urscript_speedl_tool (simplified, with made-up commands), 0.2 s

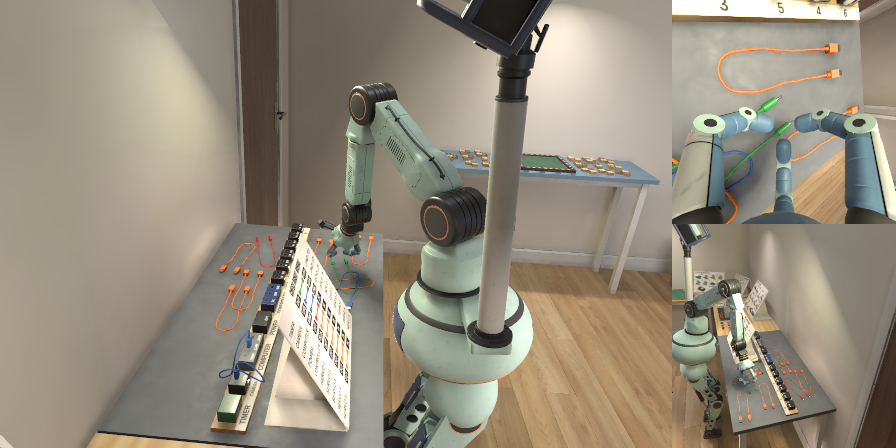R 41 785 1529, -18 81 56, 74 -27 62, 26, tips 0 -21 133, 18 11 133, -18 10 133. Base. Camera 843, 2 41 91, 100 -4 0

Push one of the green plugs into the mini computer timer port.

speedl(in_tool([-0.038, -0.010, 0.060, 0.00, -0.07, 0.01]), a=5)
rq_move(208)
set_thumb([0.000, 0.000, 0.000])
set_index([0.000, 0.000, 0.000])
set_middle([0.000, 0.000, 0.000])
set_base([0.000, 0.000, 0.00])
